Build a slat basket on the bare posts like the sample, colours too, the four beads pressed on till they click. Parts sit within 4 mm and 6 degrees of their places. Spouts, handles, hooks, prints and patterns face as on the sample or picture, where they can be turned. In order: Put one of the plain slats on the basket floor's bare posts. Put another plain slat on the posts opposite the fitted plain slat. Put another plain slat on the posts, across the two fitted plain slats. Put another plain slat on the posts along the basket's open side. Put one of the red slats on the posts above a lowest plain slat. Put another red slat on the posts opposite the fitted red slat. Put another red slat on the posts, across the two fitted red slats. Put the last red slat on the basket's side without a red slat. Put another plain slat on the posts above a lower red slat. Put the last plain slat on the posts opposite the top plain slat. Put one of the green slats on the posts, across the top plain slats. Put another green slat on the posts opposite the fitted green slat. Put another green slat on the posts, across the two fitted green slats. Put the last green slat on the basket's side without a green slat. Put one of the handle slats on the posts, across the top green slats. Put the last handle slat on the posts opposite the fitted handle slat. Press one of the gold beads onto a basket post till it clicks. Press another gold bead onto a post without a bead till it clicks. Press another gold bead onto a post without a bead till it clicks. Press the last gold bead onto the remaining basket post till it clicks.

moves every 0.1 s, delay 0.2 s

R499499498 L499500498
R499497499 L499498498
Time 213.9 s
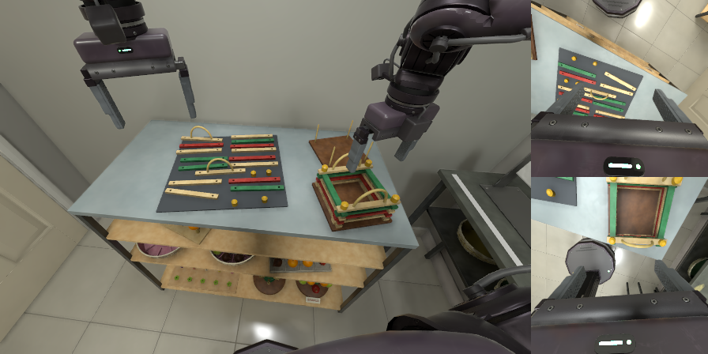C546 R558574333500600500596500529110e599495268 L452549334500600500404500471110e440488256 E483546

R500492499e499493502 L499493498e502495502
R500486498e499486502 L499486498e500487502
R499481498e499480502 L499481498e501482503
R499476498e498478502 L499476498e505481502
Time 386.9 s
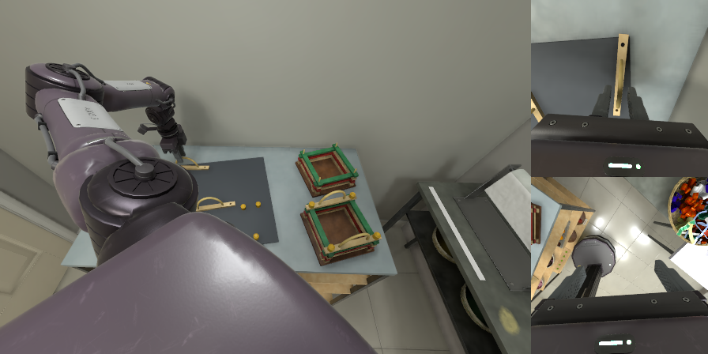C552 R618572218500600500564500423110e575493156 L415660396501600500501500600025e417550332 E550552

L500520498
L500512498
L500507499
L499503499
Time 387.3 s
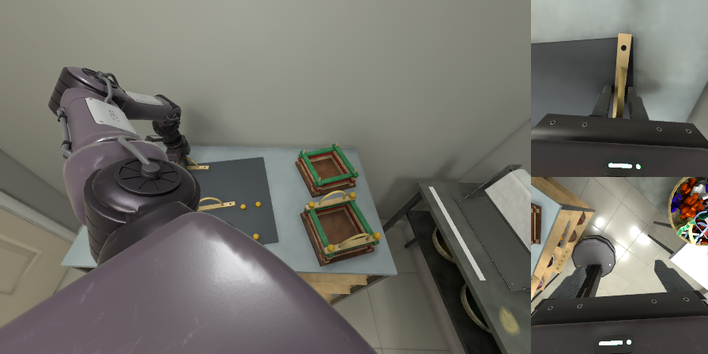C552 R618572218500600500564500423110e575493155 L415670396501600500501500600025e421553336 E550552

hold
hold
L501499499500500500474
hold
hold
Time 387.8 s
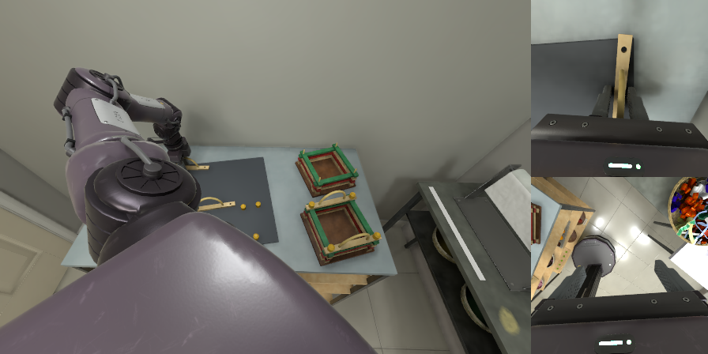C552 R618572218500600500564500423110e575493155 L415671396501600500501500600025e422554336 E550552

hold
hold
hold
hold
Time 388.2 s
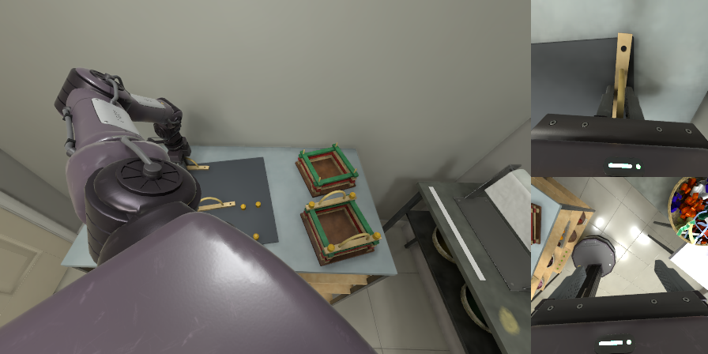C552 R618572218500600500564500423110e575493155 L415671396501600500501500600015e422554336 E550552

hold
L500487498
L503476498
L517469495500498500500
L533466492
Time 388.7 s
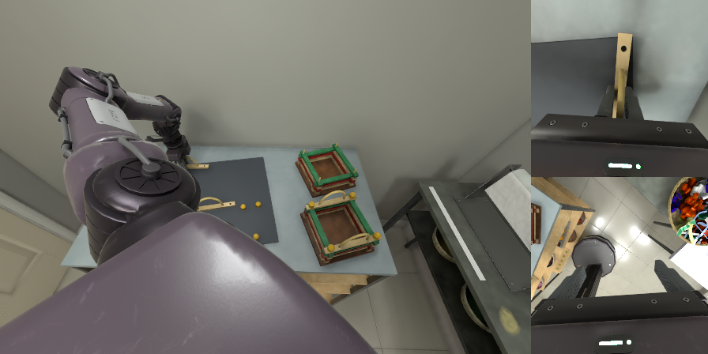C552 R618572218500600500564500423110e575493155 L415666396501600500501500600015e419551334 E550552

L544470491500498500500
L549477491500497500500
L552483491500496500500
L553487490499497500500
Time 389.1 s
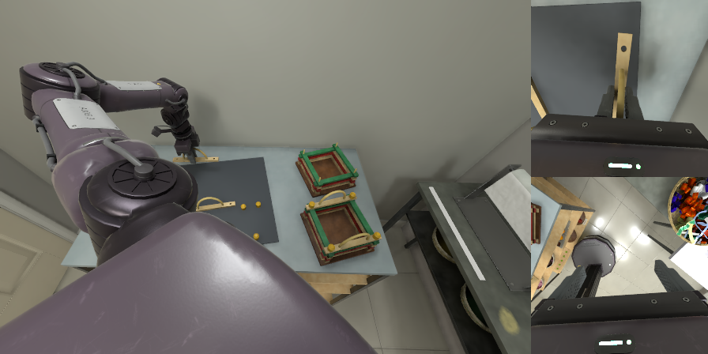C552 R618572218500600500564500423110e575493156 L433653393500600501497499600015e414548330 E550552

L553488489499497500500
L553489489500497500500
L554490489500497500500
L554491490500497500500
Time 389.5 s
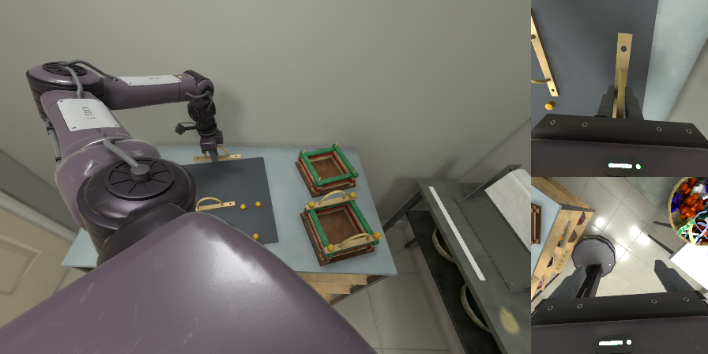C552 R618572218500600500564500423110e575493155 L457648389500600500492500600015e418549333 E550552

L554492490500497500500
L554493489500497500500
L553493490500497499500e529505519
L553493490500497499500e533504518
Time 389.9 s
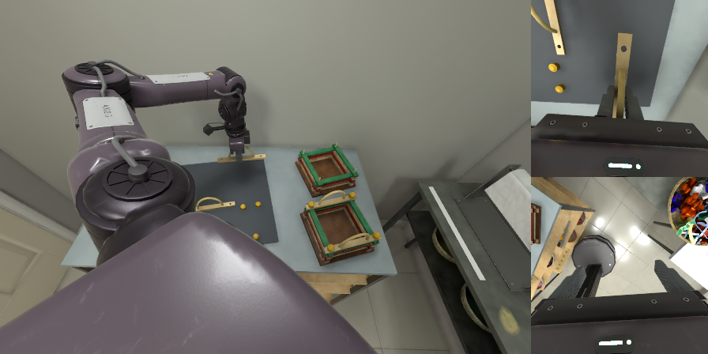C552 R618572218500600500564500423110e575493155 L481645385500600500487500599015e427553341 E550552

L554493490500497500500e537505517
L554495489500497500500e540504516
L554494489500497500500
L553495489500497500500e546500512
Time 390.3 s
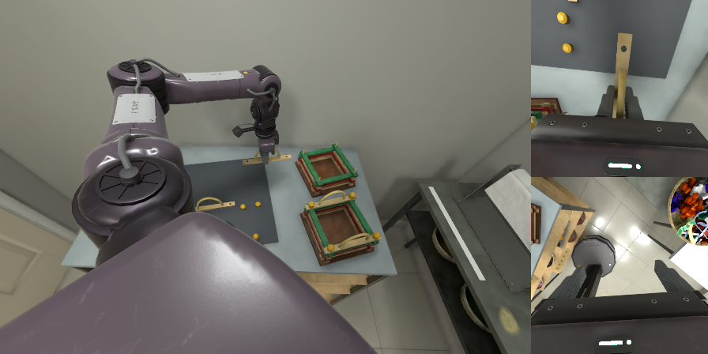C552 R618572218500600500564500423110e575493155 L505642381500600500483500598015e443554348 E550552

L554495489500497499500e548491510
L554495489500497499500e551486507
L553495490500497500500e554485503
L554496490500497500500e558484497
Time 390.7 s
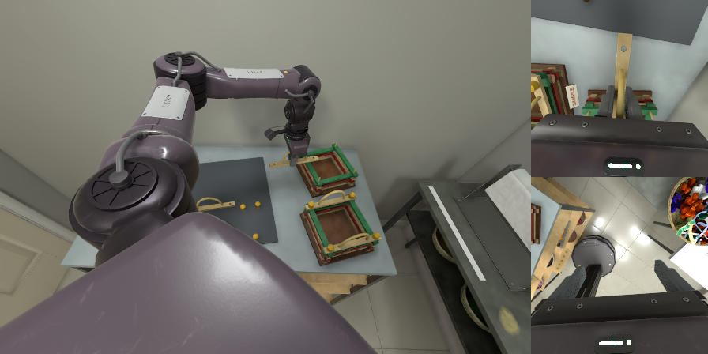C552 R618572218500600500564500423110e574493155 L529640377500600500478500598015e463551352 E550552

L553496490501497500500e558484492
L552496490501497500500e556493488
L546502491e551504485
L537509492500499499500
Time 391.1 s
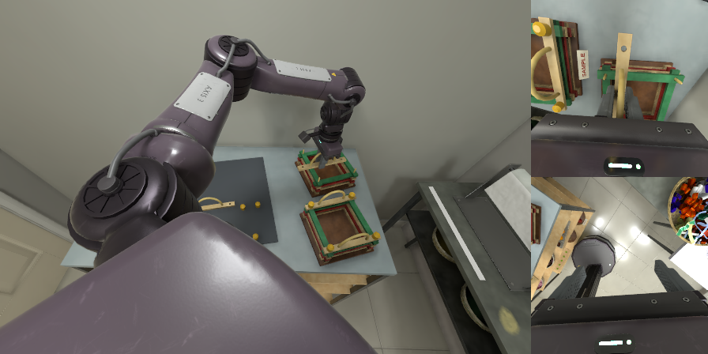C552 R618572218500600500564500423110e574494155 L553640373500600500473500596015e488546349 E550552

L521513496
L505515498
L497510500
L497503500
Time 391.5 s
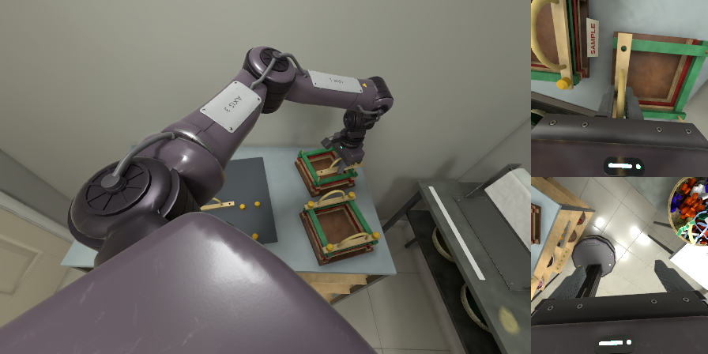C552 R617572218500600500564500423110e573493155 L564645371500600500472500596015e498549345 E550552

hold
hold
hold
hold
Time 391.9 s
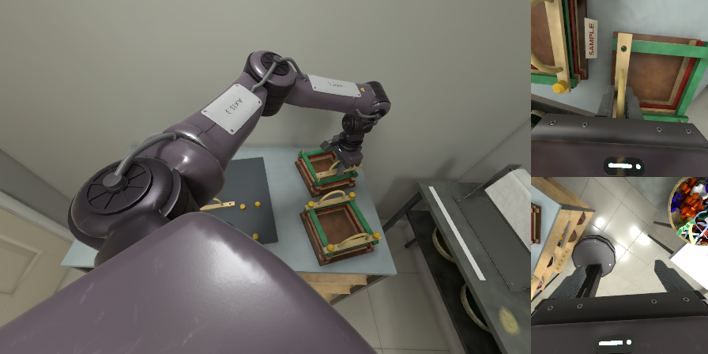C552 R617572218500600500564500423110e574494155 L564646371500600500472500596015e499550345 E550552

L497499500
hold
L498499500
hold
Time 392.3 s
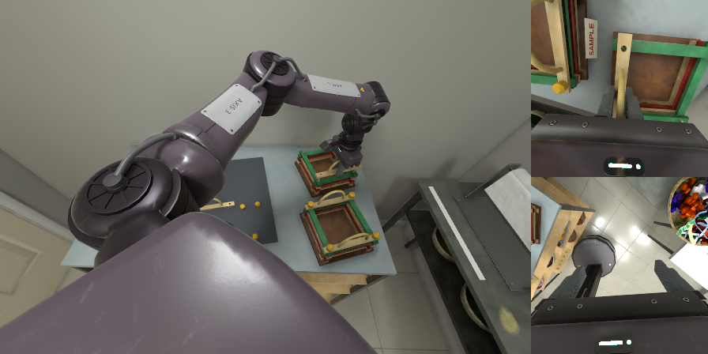C552 R617572218500600500564500423110e574493155 L564646371500600500472500596015e498550345 E550552

hold
L498502499
L497505499500499501500
L498507500
L499507499500500500500
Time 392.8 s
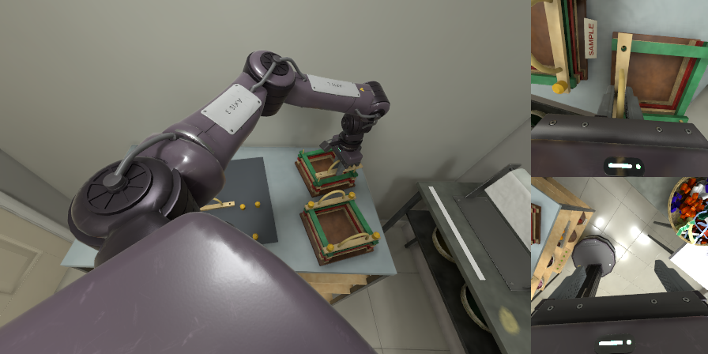C552 R617572218500600500564500423110e574494155 L564647371500600500472500596015e499551345 E550552

L498510499
L498512499
L499510499
L499506499
